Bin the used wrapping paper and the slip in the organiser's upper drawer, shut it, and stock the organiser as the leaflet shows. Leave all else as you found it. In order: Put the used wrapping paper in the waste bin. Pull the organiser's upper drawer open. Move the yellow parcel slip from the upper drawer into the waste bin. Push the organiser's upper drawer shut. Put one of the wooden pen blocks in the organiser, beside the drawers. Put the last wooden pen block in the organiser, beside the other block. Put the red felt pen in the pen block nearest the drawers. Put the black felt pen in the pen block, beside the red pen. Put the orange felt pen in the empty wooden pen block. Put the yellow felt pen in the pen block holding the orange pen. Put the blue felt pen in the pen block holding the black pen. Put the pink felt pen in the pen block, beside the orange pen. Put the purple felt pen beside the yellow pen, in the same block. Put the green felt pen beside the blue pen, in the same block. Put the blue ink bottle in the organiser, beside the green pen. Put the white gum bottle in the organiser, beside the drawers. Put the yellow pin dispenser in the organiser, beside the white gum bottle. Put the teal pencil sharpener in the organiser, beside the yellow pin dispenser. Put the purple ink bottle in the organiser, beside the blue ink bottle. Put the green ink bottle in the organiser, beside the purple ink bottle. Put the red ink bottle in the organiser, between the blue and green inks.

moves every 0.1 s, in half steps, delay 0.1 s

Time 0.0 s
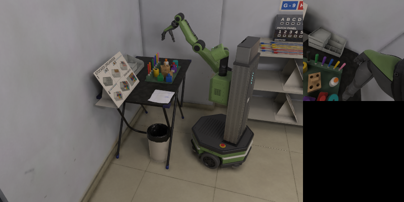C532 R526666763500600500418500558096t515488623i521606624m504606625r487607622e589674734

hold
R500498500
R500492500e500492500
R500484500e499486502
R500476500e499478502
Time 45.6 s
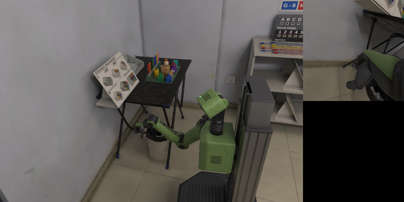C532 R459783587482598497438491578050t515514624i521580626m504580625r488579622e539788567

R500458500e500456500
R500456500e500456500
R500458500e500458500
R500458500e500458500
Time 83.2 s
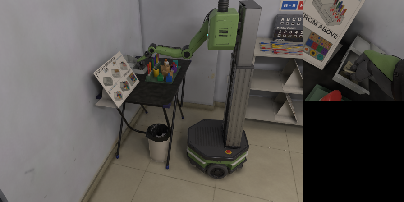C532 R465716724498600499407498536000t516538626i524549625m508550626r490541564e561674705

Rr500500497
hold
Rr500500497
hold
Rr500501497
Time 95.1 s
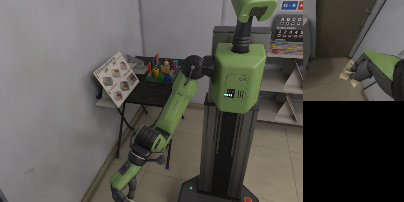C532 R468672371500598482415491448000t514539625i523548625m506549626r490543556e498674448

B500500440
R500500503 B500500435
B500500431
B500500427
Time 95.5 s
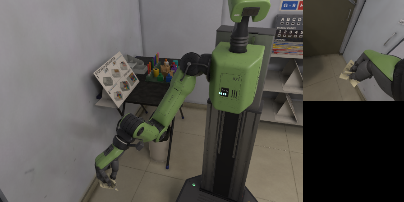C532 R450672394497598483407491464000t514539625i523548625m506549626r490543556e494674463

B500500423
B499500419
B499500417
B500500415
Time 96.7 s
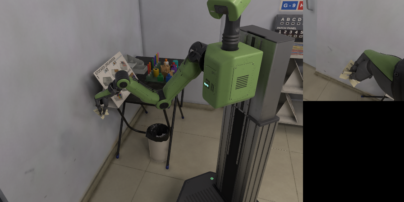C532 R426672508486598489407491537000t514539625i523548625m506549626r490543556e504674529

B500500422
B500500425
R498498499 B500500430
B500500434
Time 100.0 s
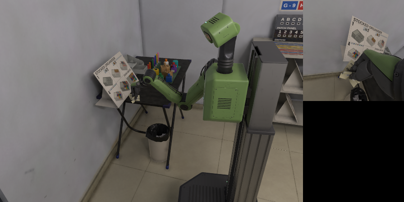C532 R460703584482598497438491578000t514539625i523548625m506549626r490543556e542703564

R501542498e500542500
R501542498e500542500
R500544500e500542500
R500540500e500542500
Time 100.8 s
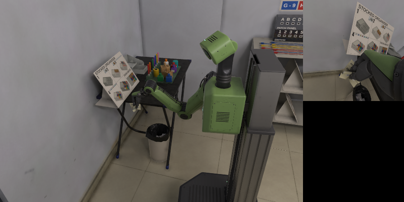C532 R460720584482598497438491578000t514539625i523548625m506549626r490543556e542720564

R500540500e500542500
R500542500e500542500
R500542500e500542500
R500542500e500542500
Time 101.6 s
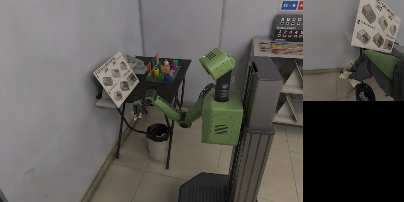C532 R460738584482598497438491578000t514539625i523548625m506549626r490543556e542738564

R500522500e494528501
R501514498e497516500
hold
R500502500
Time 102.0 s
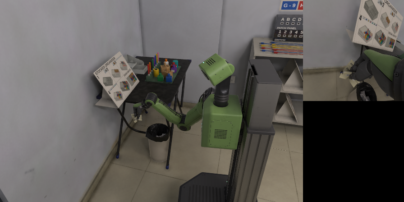C532 R460742584482598497438491578000t514539625i523548625m506549626r490543556e541744564

hold
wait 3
R500506500e500506500
R500514500e500516500
R500524500e500524500
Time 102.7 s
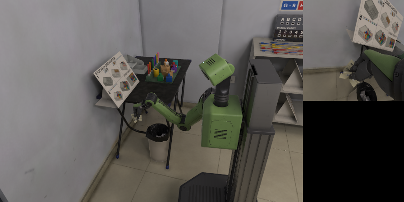C532 R460742584482598497438491578000t514539625i523548625m506549626r490543556e541745564

R500532500e500532500
R500540500e500540500
R500548500e503546500
R500554500e506548499
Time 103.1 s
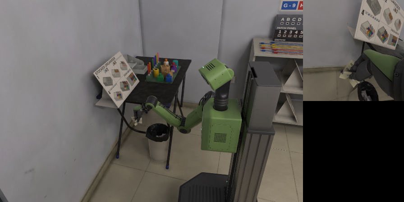C532 R460749584482598497438491578000t514539625i523548625m506549626r490543556e541751564

R500552500e506546499
R500546500e503544500
R500542500e500542500
R501542498e500542500
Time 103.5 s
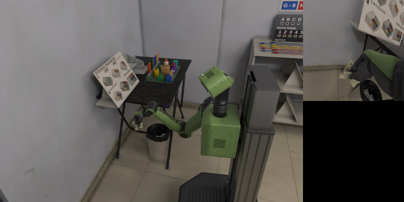C532 R460760584482598497438491578000t514539625i523548625m506549626r490543556e542761564

R500540500e500542500
R500540500e500542500
R500540500e497542500
R500542500e500544500
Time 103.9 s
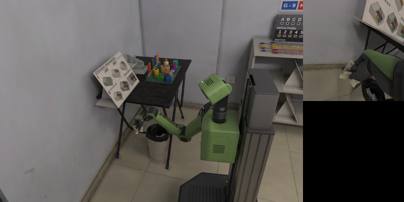C532 R460768584482598497438491578000t514539625i523548625m506549626r490543556e542770564

R500542500e498542499
R500544500e500542500
R500542500e500542500
R500540500e500542500
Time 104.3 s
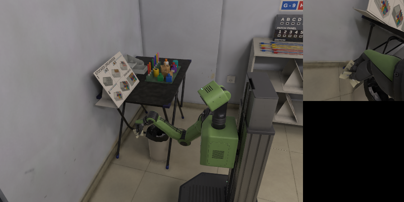C532 R460777584482598497438491578000t514539625i523548625m506549626r490543556e542779564

R500542500e500542500
R500542500e500542500
R500542500e500542500
R500538500e497542500
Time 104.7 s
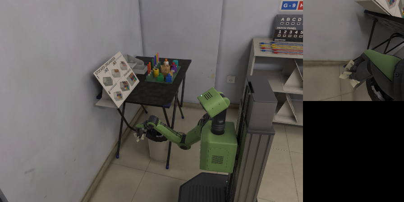C532 R460786584482598497438491578000t514539625i523548625m506549626r490543556e542787564

R500542500e500544500
R500544500e500544500
R500546500e500544500
R500544500e500544500
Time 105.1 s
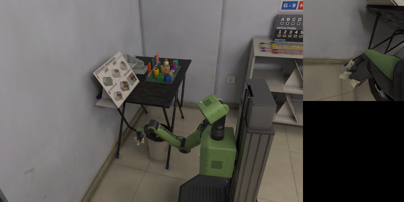C532 R460795584482598497438491578000t514539625i523548625m506549626r490543556e542796564

R500542500e500542500
R500540500e500542500
R500542500e500542500
R500540500e497542500
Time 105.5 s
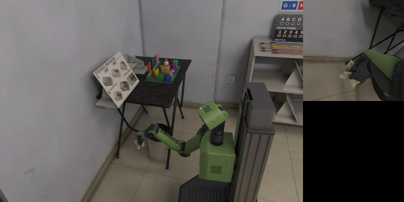C532 R460804584482598497438491578000t514539625i523548625m506549626r490543556e542805564

R500532500e494540501
R500522500e492530501
R500512500e497518500
hold
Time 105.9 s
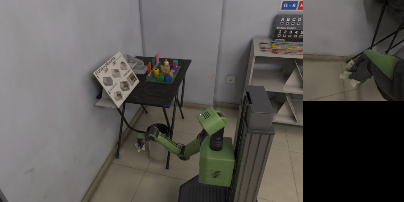C532 R460811584482598497438491578000t514539625i523548625m506549626r490543556e541813564

hold
R500502500
hold
hold
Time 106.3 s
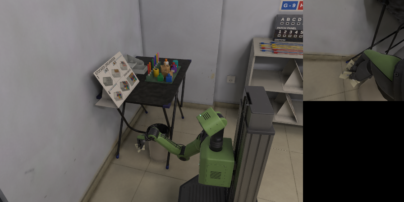C532 R460812584482598497438491578000t514539625i523548625m506549626r490543556e541814564

R506500519504504498500
R514500542505508496500
R521502564509514494500
R527502576510516493500
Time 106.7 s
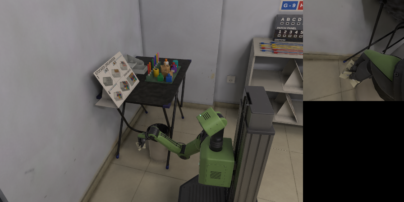C532 R462812590484599501441490580000t514539625i523548625m506549626r490543556e542813567

R531500584512518494500
R535500586512518494500
R536500587513518492500
R536500587512518494500
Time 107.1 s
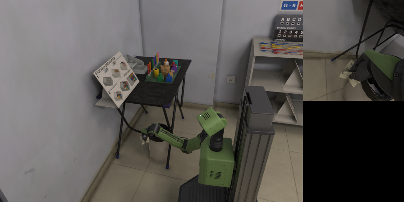C532 R468812607490599511451486586000t514539625i523548625m506549626r490543556e547809577

R538498585512518494500
R538500585510518493500
R539502584510518493500
R541504581509518494500
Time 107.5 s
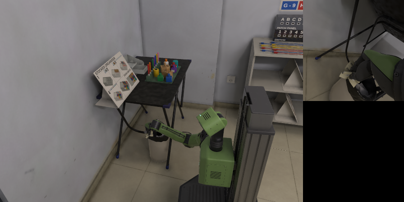C532 R476812625497598519461481590000t514539625i523548625m506549626r490543556e553803586

R542506576509516494500
R540508575507516493500
R538514571506516492500
R538520564503514492500
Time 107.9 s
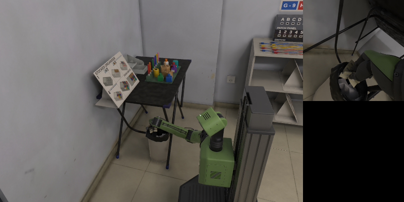C532 R485814642505597524472478593000t514539625i523548625m506549626r490543556e558798592

R534532556502512494500
R530542548499512494500
R527552538495510494500
R519556528493508495500
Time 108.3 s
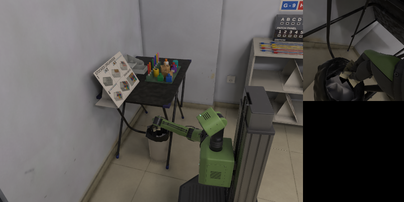C532 R491821653511597523479480596000t514539625i523548625m506549626r490543556e560796594

R513560519492506497500
R510560514491506496500
R506560512490508497500
R505560511488508499500
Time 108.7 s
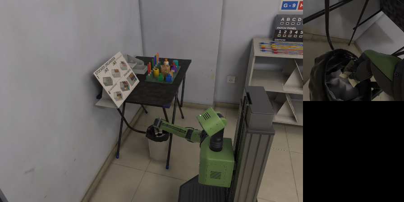C532 R494834657515598516483487598000t514539625i523548625m506549626r490543556e559797593

R504558508490506497500
R505558506488506496500
R505556506490506497500
R505556503488506499500
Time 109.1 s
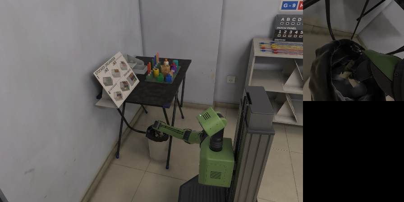C532 R495846658518598506488496599000t514539625i523548625m506549626r490543556e554798591

R504550501490506497500
R506542499491504499500
R503524500496502499500
R502508501
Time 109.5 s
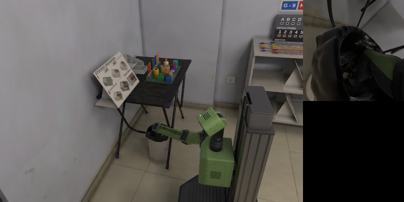C532 R497857658519598498492503600000t514539625i523548625m506549626r490543556e548798589

hold
hold
hold
hold
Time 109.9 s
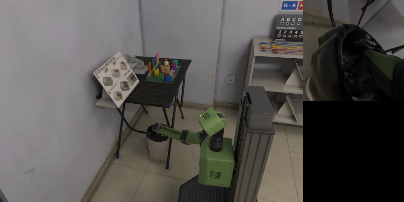C532 R496857658519598498492503600000t514539625i523548625m506549626r490543556e548798589

hold
hold
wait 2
Rt503525490
Rt502513495i500500499m500499497r500499503
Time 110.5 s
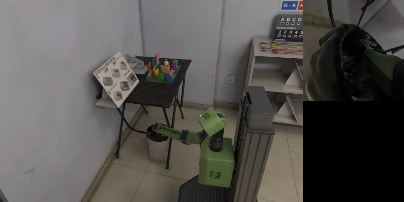C532 R496857658519598498492503600000t514539625i523548625m506549626r490543556e548798589

Rt501492499i501515502m501517500r500497506
Rt500479500i502524501m501523500r501497507
Rt500475500i501525499m500522500r500498507
Rt500484500i499516499m500514500r500500505
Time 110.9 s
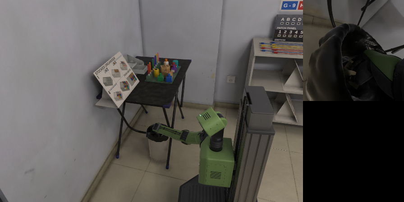C532 R497857658519598498492503600025t515527625i525567627m507568626r490540562e548798589

Ri499506499
Rt500499500m500502500r500501501
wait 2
R498496499
R497478500504498501500
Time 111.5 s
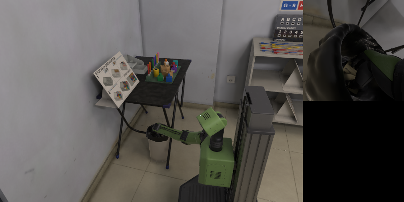C532 R496857658519598498492503600045t515517624i524576625m506577626r490540566e548798589

R496460499509496501500
R496448499510496503500
R495446497510494503500
R496442495512494501500
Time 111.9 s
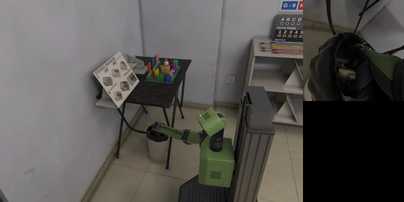C532 R496850658518598504490498599045t515517624i524576625m506577626r490540566e552799590

R496442492513494502500
R494440491512494504500
R494440491512494501500
R494438488512492501500
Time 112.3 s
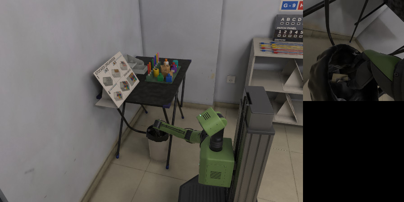C532 R495837657515598514485489598045t515517624i524576625m506577626r490540566e557798592

R492438484510492503500
R489440480509494504500
R484442474507492505500
R478446465505490503500
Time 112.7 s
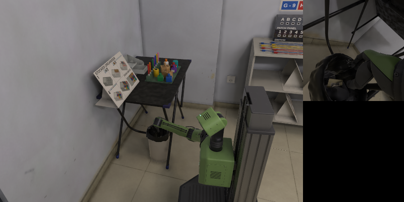C532 R493824654512597522480481596045t515517624i524576625m506577626r490540566e561796594

R471454455503490507500
R466466444500488507500
R465476439498486506500
R463484432495486507500
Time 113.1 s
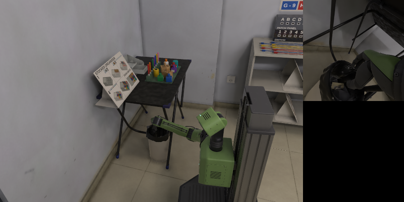C532 R487815645506597525474477594045t515517624i524576625m506577626r490540566e560797594

R462490426493486507500
R459494422491484506500
R459496419491482506500
R460498418490482507500
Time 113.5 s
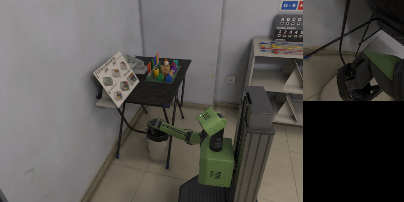C532 R479812630499598521465480591045t515517624i524576625m506577626r490540566e556801589

R461500416490482507500
R462500415488482506500
R462500415488482506500
R464500413488482506500
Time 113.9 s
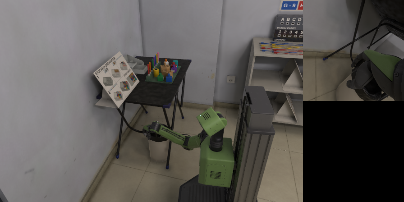C532 R471812613492599514454484587045t515517624i524576625m506577626r490540566e550807581

R465500414488482506500
R468500414487482508500
R472500419490484507500
R476500434491486506500
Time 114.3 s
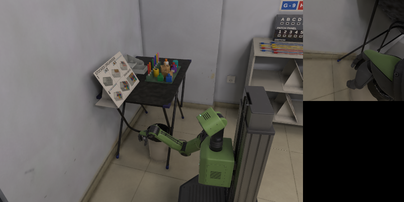C532 R464812595486599504443489582045t515517624i524576625m506577626r490540566e544812571

R482498453492490504500
R491498474
R497500490
hold
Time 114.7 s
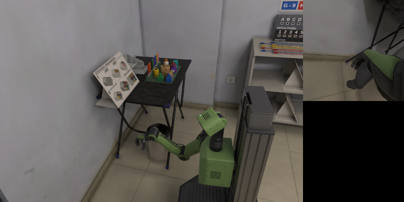C532 R460811584482598498438491578045t515517624i524576625m506577626r490540566e541814564

hold
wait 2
R500494500
R500486500e500486500
R500476500e503476500
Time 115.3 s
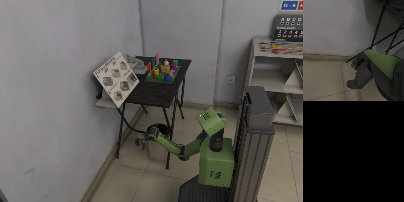C532 R460811584482598497438491578045t515517624i524576625m506577626r490540566e540814564

R500468500e503466500
R500462500e500462500
R500454500e497456500
R500446500e494452501
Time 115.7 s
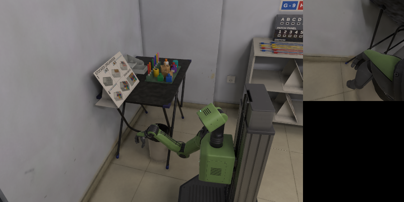C532 R460804584482598497438491578045t515517624i524576625m506577626r490540566e540807564

R500446500e496452502
R500450500e497454500
R500456500e500456500
R500456500e500456500
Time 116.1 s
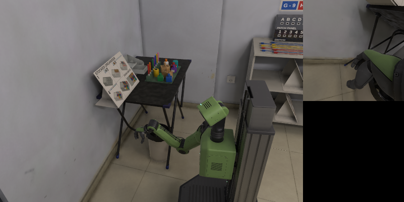C532 R460793584482598497438491578045t515517624i524576625m506577626r490540566e539797565

R500456500e502458501
R500460500e503458500
R500458500e503458500
R500456500e500456500
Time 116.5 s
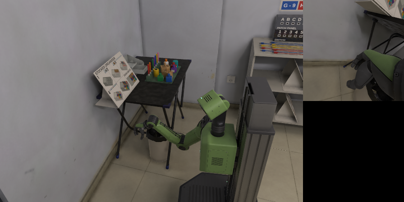C532 R460784584482598497438491578045t515517624i524576625m506577626r490540566e539788564

R500456500e500456500
R500456500e500456500
R501454498e500456500
R500456500e500456500
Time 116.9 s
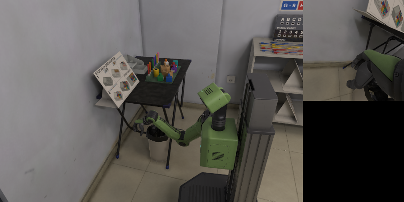C532 R460774584482598497438491578045t515517624i524576625m506577626r490540566e540779564

R500456500e502458501
R500456500e500458500
R500458500e502458501
R500456500e502458501
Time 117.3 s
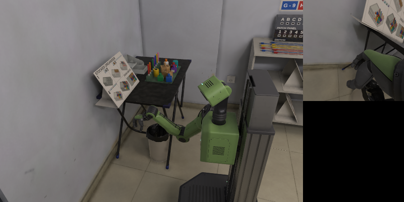C532 R460765584482598497438491578045t515517624i524576625m506577626r490540566e539770564

R500458500e502458501
R500456500e500458500
R500458500e500458500
R500458500e502458501
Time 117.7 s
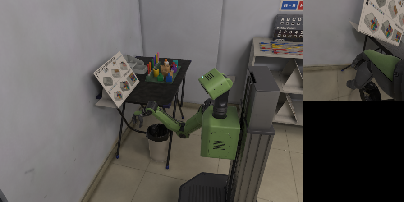C532 R460756584482598497438491578045t515517624i524576625m506577626r490540566e539761564

R500458500e502458501
R500458500e502458501
R500460500e503458500
R500468500e508460499
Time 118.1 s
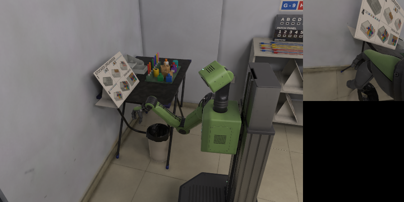C532 R460747584482598497438491578045t515517624i524576625m506577626r490540566e539752564

R500478500e508472499
R500486500e503486500
hold
hold
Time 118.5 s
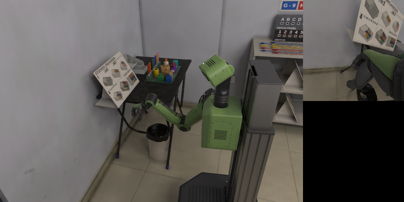C532 R460743584482598497438491578045t515517624i524576625m506577626r490540566e541745564

hold
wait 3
R500492500e500492500
R500484500e500484500
R500474500e501474498
